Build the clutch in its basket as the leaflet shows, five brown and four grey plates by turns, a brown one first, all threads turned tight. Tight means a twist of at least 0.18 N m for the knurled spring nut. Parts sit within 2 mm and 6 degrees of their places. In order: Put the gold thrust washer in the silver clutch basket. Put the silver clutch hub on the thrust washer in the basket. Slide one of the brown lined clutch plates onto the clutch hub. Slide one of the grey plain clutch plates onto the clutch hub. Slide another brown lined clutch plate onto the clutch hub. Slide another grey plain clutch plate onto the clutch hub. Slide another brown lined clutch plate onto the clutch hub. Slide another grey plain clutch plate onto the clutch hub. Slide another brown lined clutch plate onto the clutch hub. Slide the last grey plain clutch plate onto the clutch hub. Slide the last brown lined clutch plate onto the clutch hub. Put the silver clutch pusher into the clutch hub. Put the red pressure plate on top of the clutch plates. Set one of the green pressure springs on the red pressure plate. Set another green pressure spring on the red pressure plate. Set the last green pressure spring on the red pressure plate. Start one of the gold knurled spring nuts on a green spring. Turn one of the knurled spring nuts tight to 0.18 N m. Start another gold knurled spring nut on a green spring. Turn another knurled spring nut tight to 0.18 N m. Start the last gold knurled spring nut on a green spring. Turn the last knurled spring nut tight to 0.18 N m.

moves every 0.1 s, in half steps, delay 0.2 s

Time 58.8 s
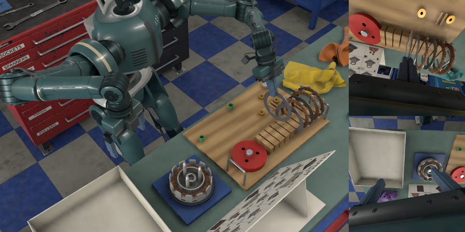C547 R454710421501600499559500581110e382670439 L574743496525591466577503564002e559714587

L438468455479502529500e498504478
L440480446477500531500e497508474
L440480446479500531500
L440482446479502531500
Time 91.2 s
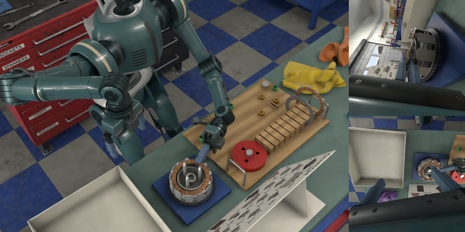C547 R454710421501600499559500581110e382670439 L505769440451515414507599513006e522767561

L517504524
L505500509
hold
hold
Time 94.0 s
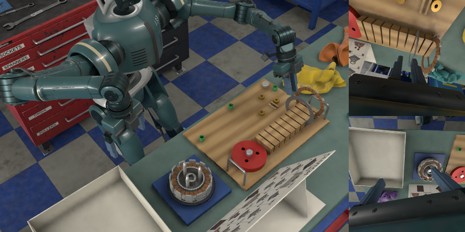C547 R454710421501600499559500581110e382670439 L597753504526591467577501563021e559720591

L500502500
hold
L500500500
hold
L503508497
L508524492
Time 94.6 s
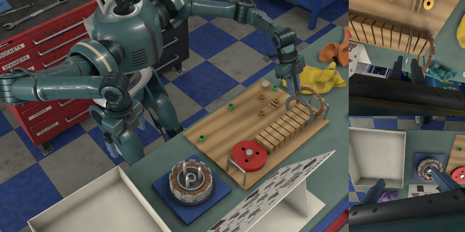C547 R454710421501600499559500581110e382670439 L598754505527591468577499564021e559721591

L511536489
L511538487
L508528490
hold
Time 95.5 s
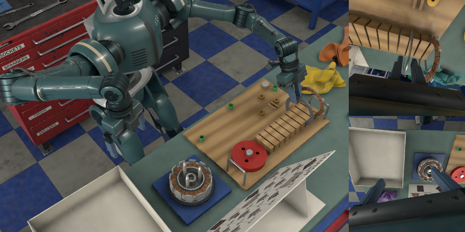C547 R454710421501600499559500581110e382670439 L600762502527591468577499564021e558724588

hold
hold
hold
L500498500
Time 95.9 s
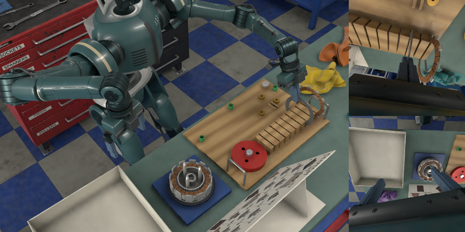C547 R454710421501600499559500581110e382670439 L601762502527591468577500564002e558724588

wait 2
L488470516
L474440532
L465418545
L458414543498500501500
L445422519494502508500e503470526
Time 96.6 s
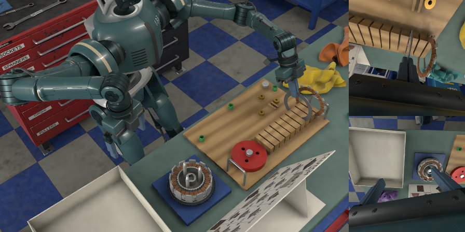C547 R454710421501600499559500581110e382670439 L597754507527591468577500564002e559721594

L431438490488502518500e503478503
L422460459483500528500e502496483
L421478439479500531500e500510471
L423490430478502533500
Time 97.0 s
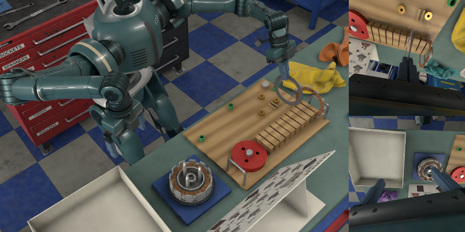C547 R454710421501600499559500581110e382670439 L585739508520590462577510563002e559717596

L423490430478502533500
L421492430477500531500
L421494430477500531500
L421498432477502531500
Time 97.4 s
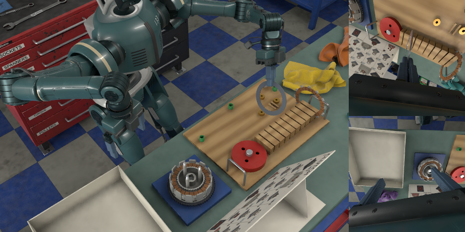C547 R454710421501600499559500581110e382670439 L568736493498585448571538559002e559721588

L423502430477502531500
L421504430477500531500e487536466
L421508430478500533500
L419514431477502531500
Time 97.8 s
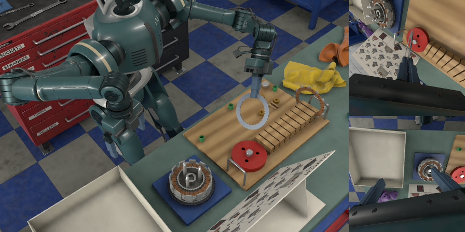C547 R454710421501600499559500581110e382671439 L551736478480573434560562550002e556729580

L418518429477502531500
L418520427477500531500
L420522429477500531500
L418524429477500531500
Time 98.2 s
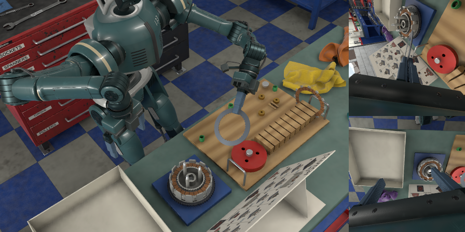C547 R454710421501600499559500581110e382671439 L534739463464554424543582538002e550740572

L418526429477500531500
L418526429479500531500
L421528432481500528500e435548453
L435534445484500523500e441540464
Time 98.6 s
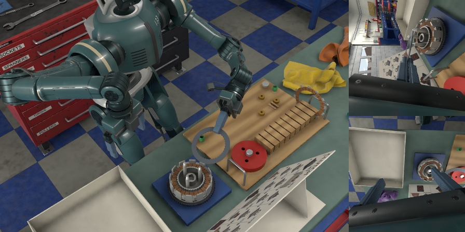C547 R454710421501600499559500581110e382671439 L516745447454532417523595523002e538753562

L456540462488500516500
L478528481494500508500
hold
hold
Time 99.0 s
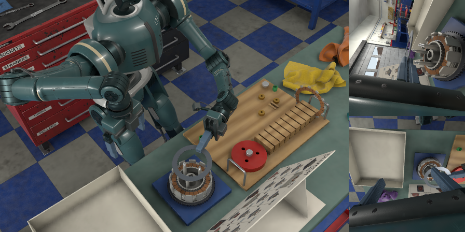C547 R454710421501600499559500581110e382670439 L504752437450515415508599513002e527760556

hold
hold
L501526502
L501550502
L500558500
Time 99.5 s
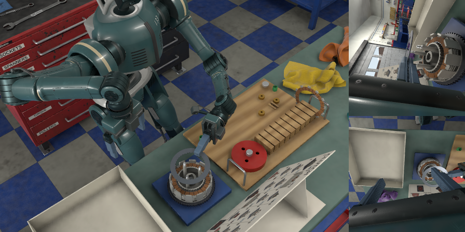C547 R454710421501600499559500581110e382670439 L503753436450515415508599513002e527761556

L500548500
L500546500
L500540500500500500510
L500524500500500500507
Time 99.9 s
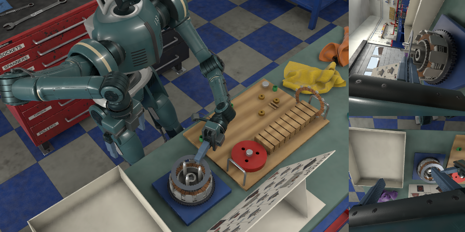C547 R454710421501600499559500581110e382671439 L503765437450515415508599513002e522765557

hold
hold
L501500504
L509500516
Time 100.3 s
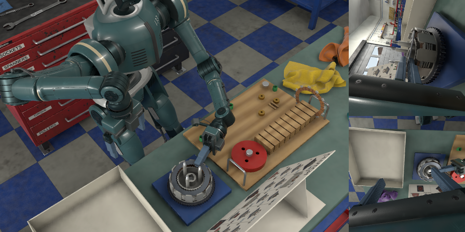C547 R454710421501600499559500581110e382671439 L503769437450515415508599513007e521766557

L519500530
L525502539
L525504539
L518506526
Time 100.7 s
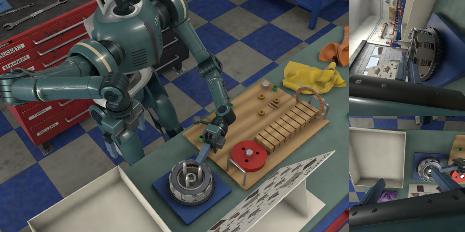C547 R454710421501600499559500581110e382670439 L505768441450515415508599513006e522767562

hold
hold
hold
L510472508501500498513
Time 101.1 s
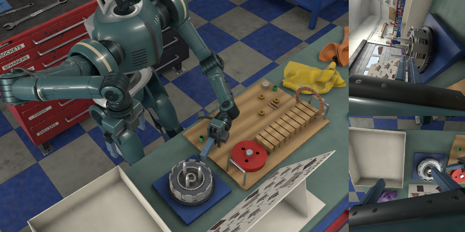C547 R454710421501600499559500581110e382671439 L508769445450515415508599513007e523768565

L526448518504500491500
L551452536509498481500e566458530
L572474551515496473500
L585486560516496469500
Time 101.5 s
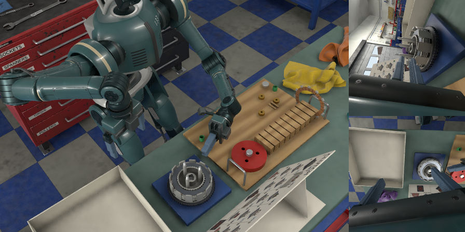C547 R454710421501600499559500581110e382670439 L512762448451519415513598515020e531763568

L585490562516496469500
L585490562518496468500
L585490562518496468500
L587490561516496469500
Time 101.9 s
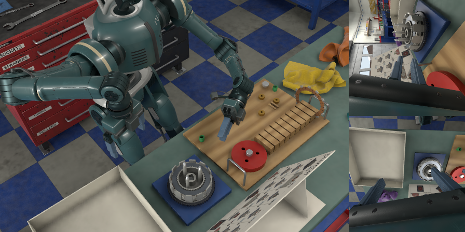C547 R454710421501600499559500581110e382671439 L530759460461540417533590528020e544753579

L587490561516496469500
L585492562518496468500
L583492562518496468500
L585492562518496468500
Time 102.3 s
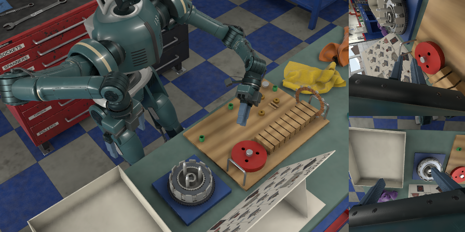C547 R454710421501600499559500581110e382671439 L548757474475558422552576540020e551744588

L587490561518496468500e520454536
L585492560518496468500
L587492561518496468500
L585492562516496469500
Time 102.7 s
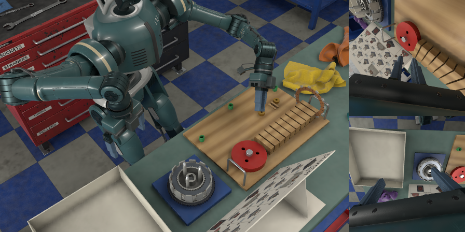C547 R454710421501600499559500581110e382671439 L567755487493572431566555551020e555735596

L585490562516496469500
L585490562518496468500
L585492560518496468500
L587492561518494466500
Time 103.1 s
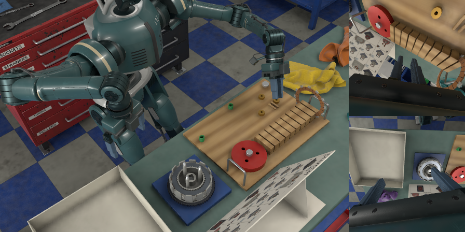C547 R454710421501600499559500581110e382671439 L587752502515580442576528559020e556729602

L583494560516494469500
L567506548514496475500
L549520534510498483500
L526518518506500490500
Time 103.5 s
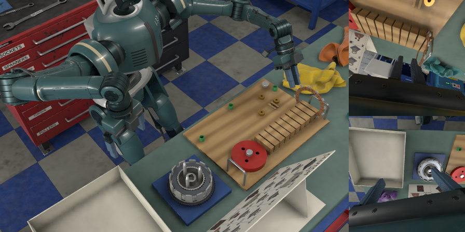C547 R454710421501600499559500581110e382671439 L604752515534581453577504563020e556726607

L508508506
hold
hold
hold
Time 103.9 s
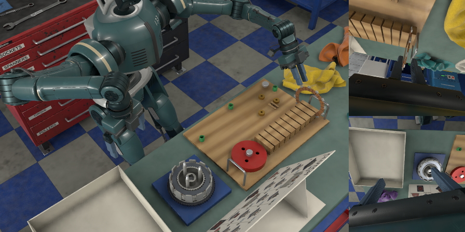C547 R454710421501600499559500581110e382671439 L608754517538581455578499563020e556726608

hold
L506514492
L512528484e502504485
L516536481
L514528482
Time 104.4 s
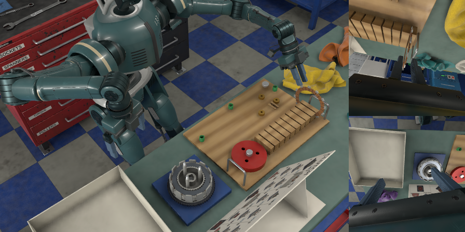C547 R454710421501600499559500581110e382671439 L608756516538581455578499563020e556727606

L508518490
hold
hold
L500500500500498500480
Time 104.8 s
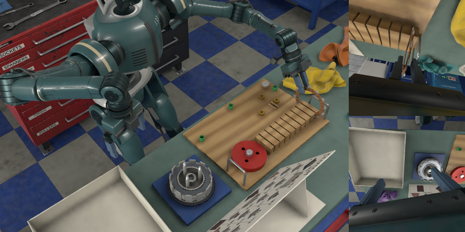C547 R454710421501600499559500581110e382671439 L611761513538581455578499563020e556728603

hold
L500500500500500500500
hold
hold
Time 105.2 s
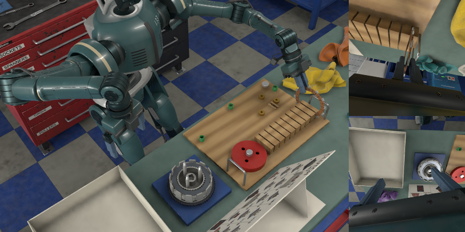C547 R454710421501600499559500581110e382671439 L611761513538581455577499564004e556728603

hold
L488472516
L475442530
L465420541
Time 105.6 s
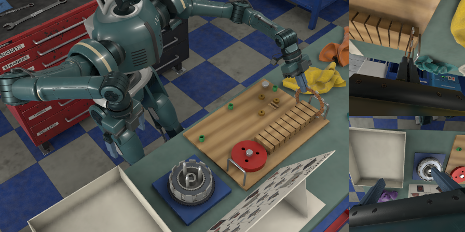C547 R454710421501600499559500581110e382671439 L610761513538581455577499564003e556728605

L460418542
L448424521496502507500
L432436494490502517500
L422458459487504526500
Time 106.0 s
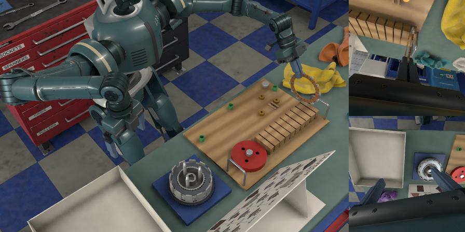C547 R454710421501600499559500581110e382671439 L603744522538581455577500564003e555722613

L418478435484506531500e509500464
L417490423482504534500e509506456
L417490423482504532500
L417492423482506532500
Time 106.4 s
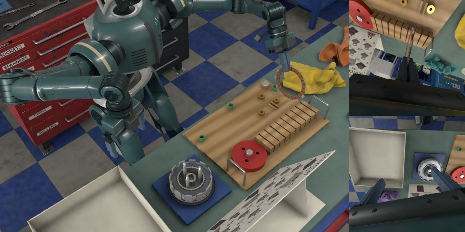C547 R454710421501600499559500581110e382670439 L586736512521581445577521561003e557722607

L415494424482506532500
L417498423482504534500
L417500423482504534500
L417502423482504532500
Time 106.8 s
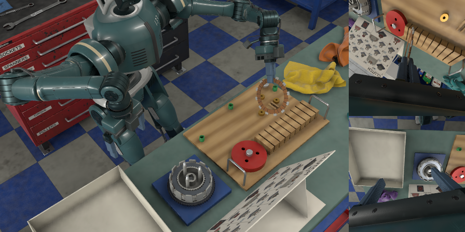C547 R454710421501600499559500581110e382670439 L568735495500575434570547554003e557727596

L415506426482504532500e490532455
L415510426482504532500
L417514425482504532500
L417518425482504532500
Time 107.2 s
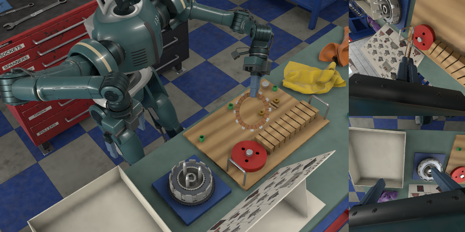C547 R454710421501600499559500581110e382671439 L548736477479562424555571543003e555734585

L420520427483504529500
L420522429483504529500
L420522429483504529500
L420524429483504529500
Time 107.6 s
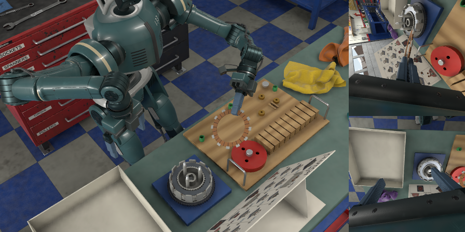C547 R454710421501600499559500581110e382671439 L533740462466548419541585533003e548744574

L420524429483504529500
L421524430485504529500
L424524434485502527500e441536450
L440532448487502522500
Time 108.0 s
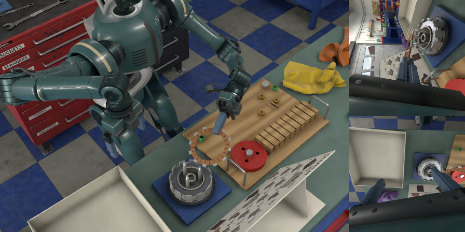C547 R454710421501600499559500581110e382671439 L515745447454528416521595521003e536755562

L459538465492502515500
L481528482
L494510493
hold
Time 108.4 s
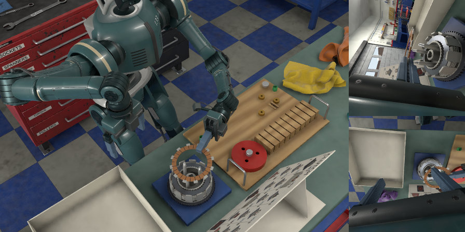C547 R454710421501600499559500581110e382670439 L504752437450515415508599513003e527760556

hold
L501526502
L501550502
L500556500
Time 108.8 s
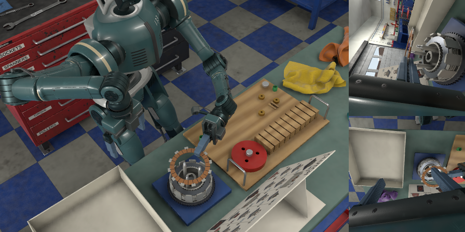C547 R454710421501600499559500581110e382670439 L504755436450515415508599513003e526761556

L500548500500498500500
L500546500
L500540500500500500510
L500524500501500502506
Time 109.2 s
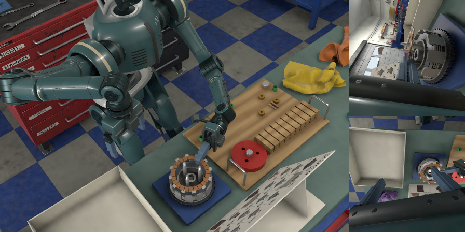C547 R454710421501600499559500581110e382671439 L503766437450515414508599513003e522765557

L500508500
L500502500500500500500
L501500504
L509500516
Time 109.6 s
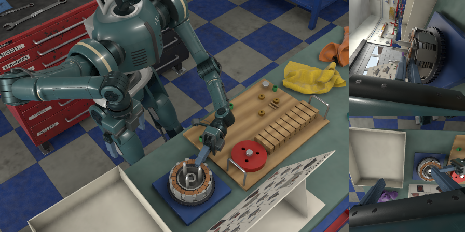C547 R454710421501600499559500581110e382670439 L503769437450515415508599513007e520766557

L519500530
L525502539
L525504537
L518506526
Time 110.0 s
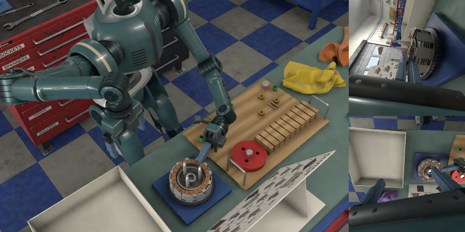C547 R454710421501600499559500581110e382670439 L507768443450514415508599512007e522767562

hold
hold
hold
L515490523507500496538
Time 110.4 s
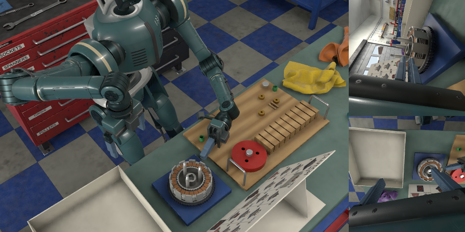C547 R454710421501600499559500581110e382671439 L508769445450515415508599513007e523768565

L534482549516500489500
L551486573522502483500e572462559
L561498587528502482500
L565506594532502481500
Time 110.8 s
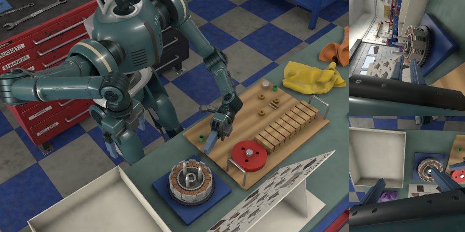C547 R454710421501600499559500581110e382670439 L515767454452527417515596522027e532764573

L566508596532504479500
L566506596532504479500
L566506596532502481500
L566506596532502481500
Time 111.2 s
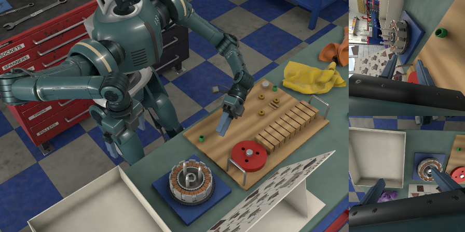C547 R454710421501600499559500581110e382670439 L530768477457555428530584546045e544754587

L568508597533504478500
L568508597533504478500
L566508598532504479500
L567506600532502479500
